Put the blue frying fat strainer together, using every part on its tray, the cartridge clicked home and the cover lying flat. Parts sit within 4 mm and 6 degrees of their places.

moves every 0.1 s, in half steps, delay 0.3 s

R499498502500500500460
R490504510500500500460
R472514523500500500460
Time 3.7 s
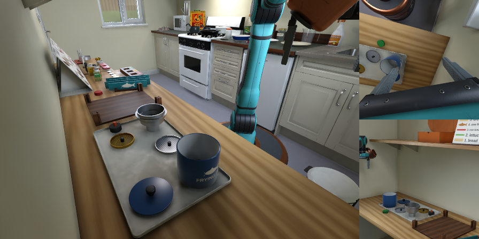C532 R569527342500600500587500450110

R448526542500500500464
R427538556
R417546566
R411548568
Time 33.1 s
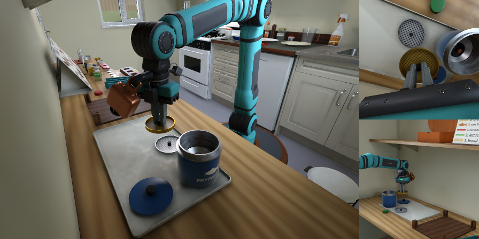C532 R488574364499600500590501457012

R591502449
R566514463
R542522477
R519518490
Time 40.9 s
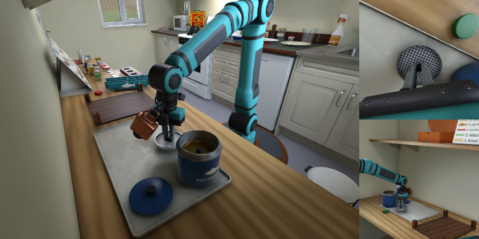C532 R488600385500600500594500466012

R541410445500494500500
R555432427500494500500
R562450415500494500500
R567470409500496500500
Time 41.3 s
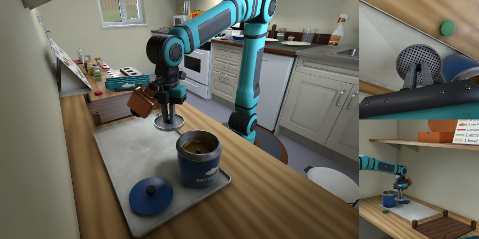C532 R491579381500600499595500469012

R568484407500496500500
R565500412
R558510422498496499500
R542522443
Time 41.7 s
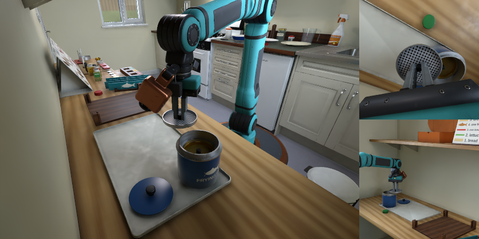C532 R502571365499600500596501472012

R526526464
R513516484
hold
R502500501
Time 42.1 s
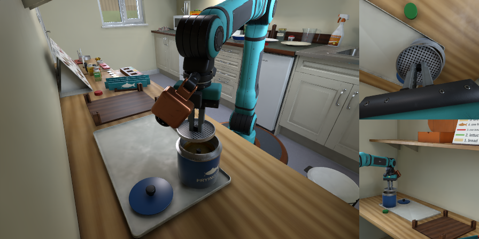C532 R511574351500600500597500474012

hold
hold
hold
hold
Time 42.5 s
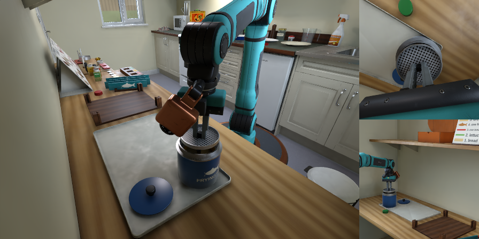C532 R512576350500600500597500474012

hold
R499498502
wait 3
R501510503
R502522501
R502530501
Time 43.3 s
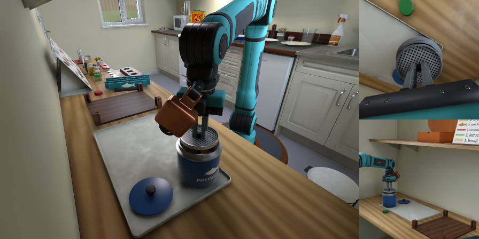C532 R512576350500600500597500474012

R502530501
R501526503
R501524503
R501518503
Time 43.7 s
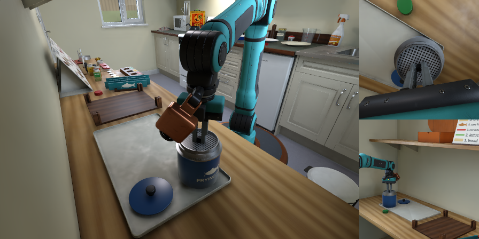C532 R512581350500600500597500474012

R502512501
R502506501
hold
hold
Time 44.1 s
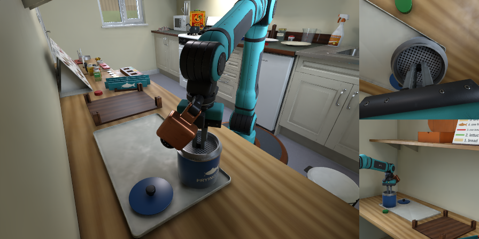C532 R512585350500600500597500474012

R501498503500500500515
hold
hold
hold
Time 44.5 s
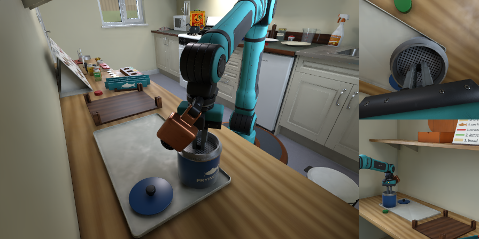C532 R512585350500600500597500474016

R502494501
R502474501
R498450499
R488434493500498500500
R472436485500496500520
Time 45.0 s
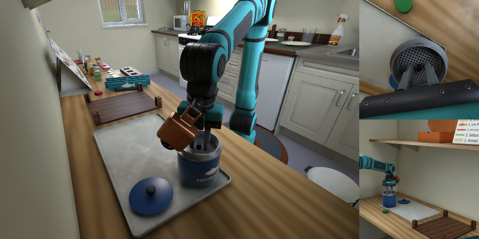C532 R512584350500600500597500474027

R443454467
R419474452500496500500
R404500442500494500500
R401520440500494500500
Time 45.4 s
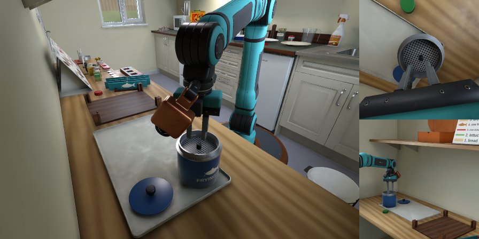C532 R505573346500600500597500476047

R408542444500494500500
R417560451500494500500
R434580462
R452590472499496502500
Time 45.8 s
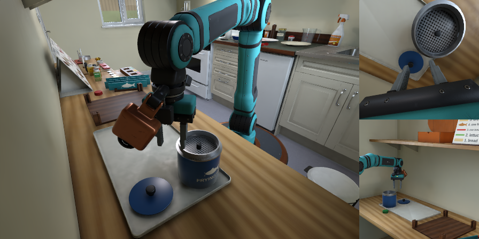C532 R489576336501600500598499479047

R470582484
R486562492499496502500
R496532498499498502500
R502512501
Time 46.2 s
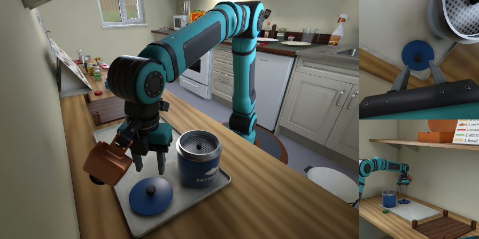C532 R479592330501600500598499482047

hold
hold
hold
R503514499
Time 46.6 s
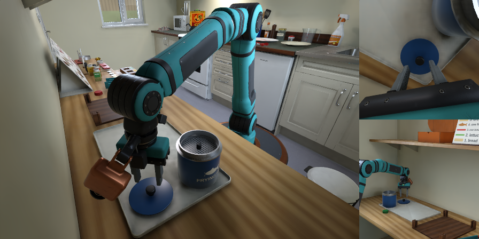C532 R478596330500600500598500483047

R503532499
R503546499
R500546500
R502536501
R502524501
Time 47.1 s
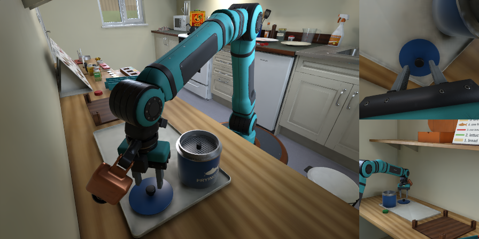C532 R479601330500600500598500483047

R502510501
hold
hold
R502498501500500500460
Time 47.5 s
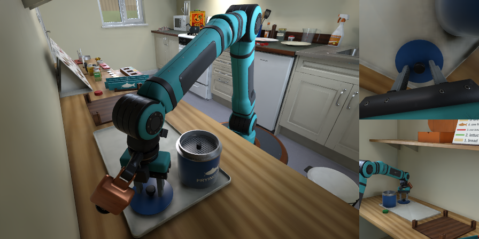C532 R479607329500600500598500483047

R502498501500500500460
R502498501500500500460
R501498503500500500475
R501494503
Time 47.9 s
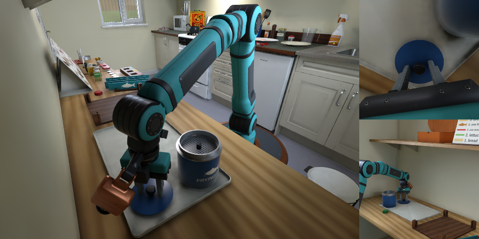C532 R479607330500600500598500483025

R501474503
R502448501
R502416501
R502394501
R505384503
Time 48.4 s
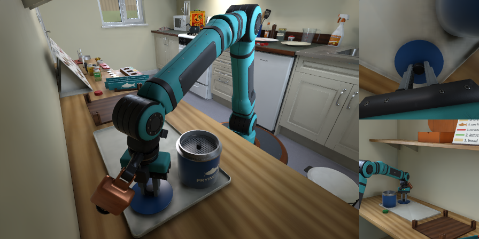C532 R479605330500600500598500483025

R511382506
R525388516
R546398529
R568420543
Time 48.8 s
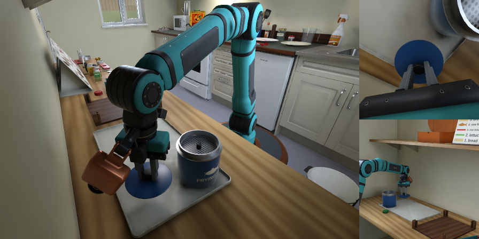C532 R479587330500600500598500483025

R583446552
R594472557
R599492560
R591508558
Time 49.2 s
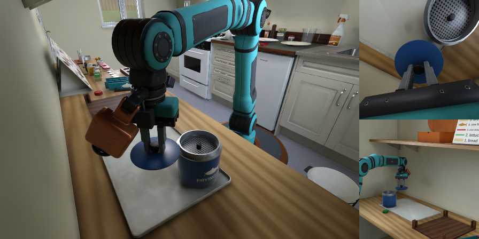C532 R488570335500600500598500483025

R581518553
R561524539
R540522526
R520512513
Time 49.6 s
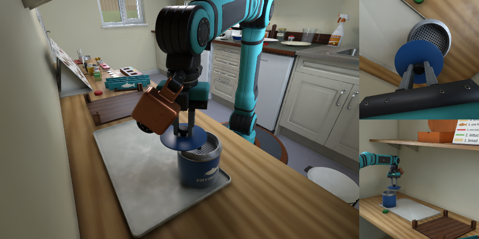C532 R505569346500600500598500483025

R509504505
hold
hold
hold
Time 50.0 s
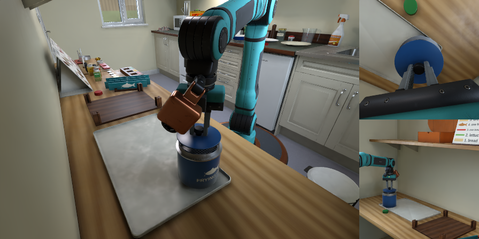C532 R512573350500600500598500483025

R499504502
R500512500
R500518500
R502516501
R501514503
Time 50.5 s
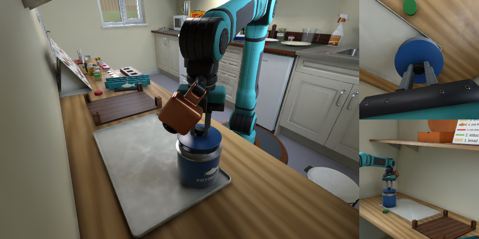C532 R512574350500600500598500483025

R501510503
hold
hold
R502500501500500500517
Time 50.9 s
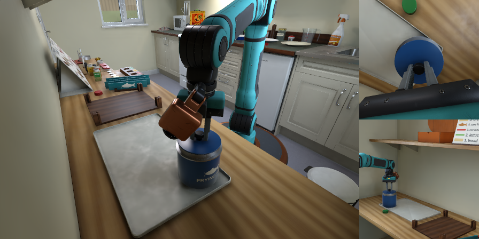C532 R512577350500600500598500483025

hold
hold
hold
R499494502
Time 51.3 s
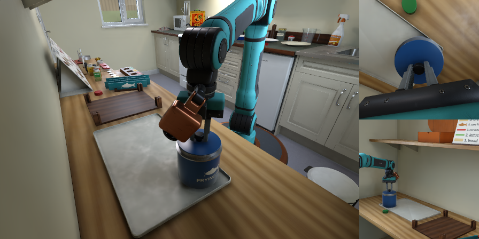C532 R512578350500600500598500483040

R499476502
R502454505500500500540
R512434520500500500540
R524428540500500500540
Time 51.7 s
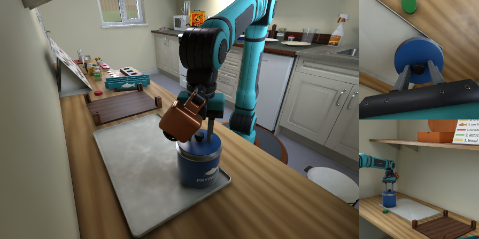C532 R512577350500600500598500483042

R537436566500500500540
R549450586500500500525
R554466593
R553476592
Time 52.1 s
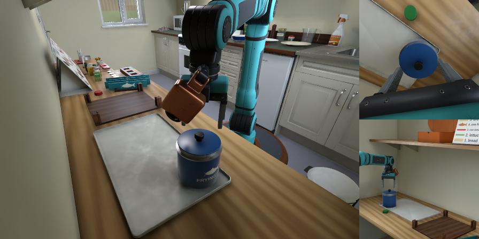C532 R515565356500600500598500483105

R543486576
R531490556
R518494530
hold
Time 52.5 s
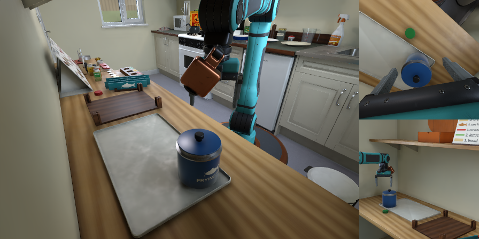C532 R525561372500600500598500483110

R503498504
R501498503
hold
hold
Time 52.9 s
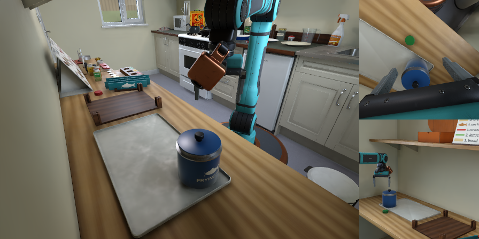C532 R527560376500600500598500483110

hold
hold
hold
hold
